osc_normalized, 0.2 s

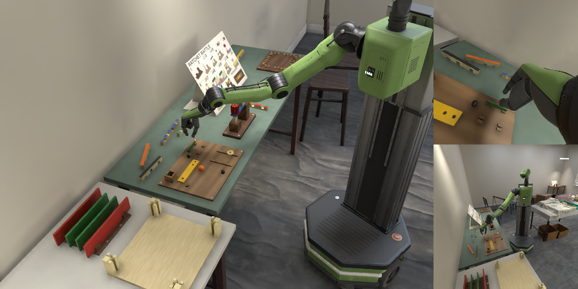R 623 -521 81, 15 3 -99, 43 -90 4, 5, tips 15 32 125, 16 62 126, 7 44 74, -10 41 66. Base. Camera 1401 712 1131, -47 -64 -61, -78 62 -5

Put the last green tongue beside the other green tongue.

[0.011, 0.007, -0.129, 0.024, -0.022, 0.017, 0.88, 0.000, 0.000, 0.000, 0.000, 0.000, 0.000, 0.000, 0.000, 0.000, 0.000, 0.000, 0.000, 0.000, 0.000, 0.000]
